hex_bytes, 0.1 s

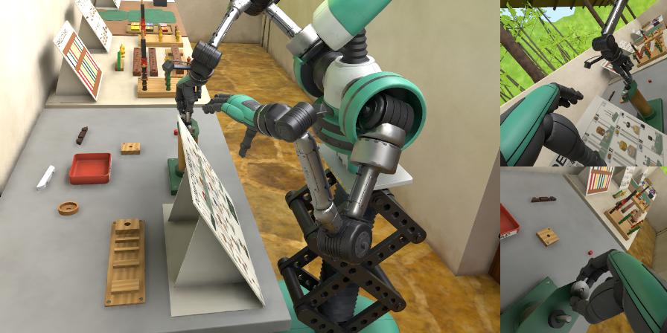R -151 524 1329, 2 100 -1, -49 2 87, 22, tips 18 28 124, 23 65 125, 4 64 123, -10 40 62, -21 39 56. L -16 419 977, -40 80 45, 54 60 -59, 96, tips 15 12 123, 21 -106 124, 4 -106 125, -13 -107 122, -28 -104 102. Base. Camera 1536, 3 46 89, 100 -7 0

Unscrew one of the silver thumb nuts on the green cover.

8057FA7FA7F6808564ECB7F57CA82680681C81380181E8118017FF7F0800800800800800800800800800000800800800800800800800800800800800800800800800800800800
